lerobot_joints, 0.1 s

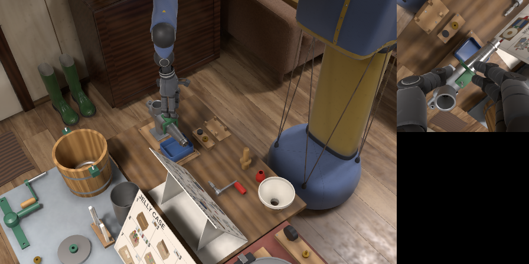R joints 97 39 -110 93 -69 8 108, 823 -231 228, 0 11 -99, 81 59 7, 37, tips 0 -31 177, 15 30 178, -15 29 178. Torso joints 817. Base. Camera 1585 859 1621, -41 -51 -76, -75 66 -3
{"j1.pos": 96.9, "j2.pos": 39.0, "j3.pos": -110.3, "j4.pos": 93.0, "j5.pos": -68.5, "j6.pos": 8.0, "j7.pos": 108.0, "grip.pos": 25, "thumb_x.pos": 0.0, "thumb_y.pos": -30.6, "thumb_z.pos": 176.7, "index_x.pos": 15.2, "index_y.pos": 29.6, "index_z.pos": 178.4, "middle_x.pos": -15.2, "middle_y.pos": 29.2, "middle_z.pos": 177.9, "t1.pos": 817.0, "forward.pos": 0.0, "left.pos": 0.0, "turn_left.pos": 0.0}

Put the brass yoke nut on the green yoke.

{"j1.pos": 97.8, "j2.pos": 38.3, "j3.pos": -112.0, "j4.pos": 94.2, "j5.pos": -67.7, "j6.pos": 8.1, "j7.pos": 100.2, "grip.pos": 25, "thumb_x.pos": 0.0, "thumb_y.pos": -30.9, "thumb_z.pos": 176.8, "index_x.pos": 15.2, "index_y.pos": 29.9, "index_z.pos": 178.5, "middle_x.pos": -15.2, "middle_y.pos": 29.3, "middle_z.pos": 177.8, "t1.pos": 814.4, "forward.pos": -0.1, "left.pos": 0.0, "turn_left.pos": 0.0}
